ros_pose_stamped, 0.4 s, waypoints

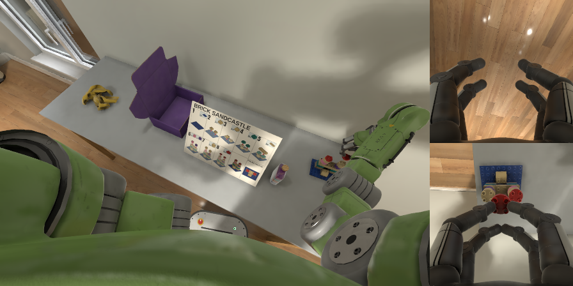R 497 -503 192, -1 1 -100, 20 98 1, 15, tips 19 -15 146, 18 16 146, -18 6 143, -18 -7 143. L 37 505 221, 0 0 -100, -100 0 0, 46, tips 18 31 147, 18 -31 147, -18 -31 147, -18 31 147. Base. Camera 94 10 881, 45 8 -89, 17 -98 0
right_pose: {position: {x: 0.4972, y: -0.5030, z: 0.1916}, orientation: {x: -0.103, y: -0.995, z: -0.004, w: 0.003}}
right_gripper: {position: 0.0151}
right_thumb: {thumb_x: 0.0187, thumb_y: -0.0149, thumb_z: 0.1463}
right_index: {index_x: 0.0184, index_y: 0.0162, index_z: 0.1464}
right_middle: {middle_x: -0.0184, middle_y: 0.0059, middle_z: 0.1429}
right_ring: {ring_x: -0.0184, ring_y: -0.0068, ring_z: 0.1429}
left_pose: {position: {x: 0.0368, y: 0.5045, z: 0.2215}, orientation: {x: 0.706, y: -0.708, z: 0.000, w: 0.000}}
left_gripper: {position: 0.0456}
left_thumb: {thumb_x: 0.0184, thumb_y: 0.0308, thumb_z: 0.1465}
left_index: {index_x: 0.0184, index_y: -0.0308, index_z: 0.1466}
left_middle: {middle_x: -0.0184, middle_y: -0.0308, middle_z: 0.1466}
left_ring: {ring_x: -0.0184, ring_y: 0.0309, ring_z: 0.1466}
base: {forward: 0.0000, left: 0.0000, turn_left: 0.000}

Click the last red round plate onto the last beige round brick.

right_pose: {position: {x: 0.4995, y: -0.5359, z: 0.1403}, orientation: {x: -0.107, y: -0.994, z: 0.000, w: 0.003}}
right_gripper: {position: 0.0008}
right_thumb: {thumb_x: 0.0186, thumb_y: -0.0049, thumb_z: 0.1422}
right_index: {index_x: 0.0184, index_y: 0.0013, index_z: 0.1404}
right_middle: {middle_x: -0.0184, middle_y: 0.0018, middle_z: 0.1412}
right_ring: {ring_x: -0.0184, ring_y: -0.0027, ring_z: 0.1412}
left_pose: {position: {x: 0.0366, y: 0.5050, z: 0.2213}, orientation: {x: 0.705, y: -0.709, z: 0.000, w: 0.000}}
left_gripper: {position: 0.0459}
left_thumb: {thumb_x: 0.0184, thumb_y: 0.0305, thumb_z: 0.1461}
left_index: {index_x: 0.0184, index_y: -0.0311, index_z: 0.1466}
left_middle: {middle_x: -0.0184, middle_y: -0.0311, middle_z: 0.1466}
left_ring: {ring_x: -0.0184, ring_y: 0.0312, ring_z: 0.1466}
base: {forward: -0.0003, left: 0.0001, turn_left: 0.000}
